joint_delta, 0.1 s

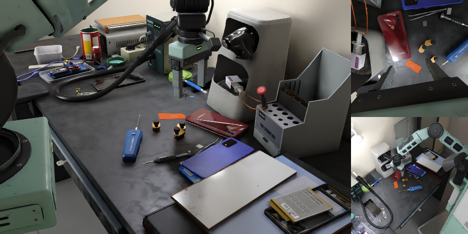R joints -24 60 36 82 -40 52 130, 644 300 105, 0 0 -100, -86 -51 0, 82. Torso joints 679. Camera 339 -527 493, 27 84 -47, 95 -31 0

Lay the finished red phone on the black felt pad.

R510479519523496511514500 T501
